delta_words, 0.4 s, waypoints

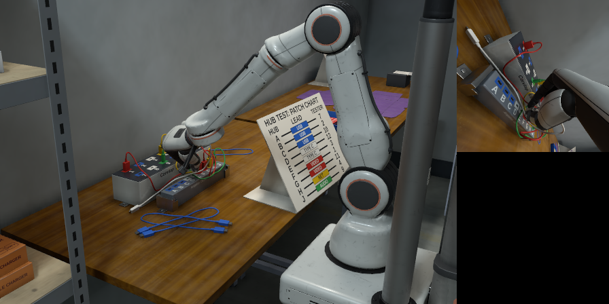R -113 590 1429, 25 78 58, -81 -15 56, 0, tips 20 51 176, 23 77 177, 9 63 92, -14 60 83, -31 58 74. Base. Camera 1560, 0 36 93, 100 -1 0

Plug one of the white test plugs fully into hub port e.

R right 0t502506498i501496499m500500500r500500500l500500499 B500500500
